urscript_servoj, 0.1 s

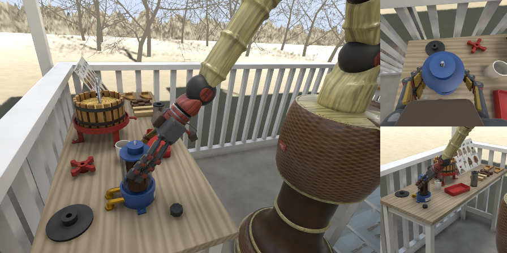R joints -21 28 43 78 2 -10 -1, 751 274 126, 62 23 -75, 34 -94 0, 84. Torso joints 262. Camera 609 735 492, -1 -89 -45, -100 -2 6
servoj([-0.3649, 0.4822, 0.7448, 1.3577, 0.0370, -0.1705, -0.0209])
rq_move(93)
set_torso([0.262])

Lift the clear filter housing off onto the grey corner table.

servoj([-0.3647, 0.4758, 0.7424, 1.3612, 0.0405, -0.1649, -0.0252])
rq_move(112)
